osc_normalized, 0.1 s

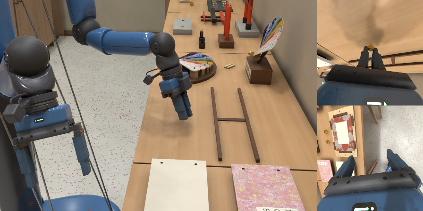R 355 -473 992, 31 -29 -91, -93 -30 -22, 94. L 502 41 867, 36 -15 -92, 38 92 0, 15. Base. Camera 679 -992 1435, -22 86 -46, 97 25 0

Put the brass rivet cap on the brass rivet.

[0.000, 0.000, 0.000, 0.000, 0.000, 0.000, -1.00, -0.030, 0.089, 0.076, 0.000, 0.000, 0.065, 1.00, 0.000, 0.000, 0.000]
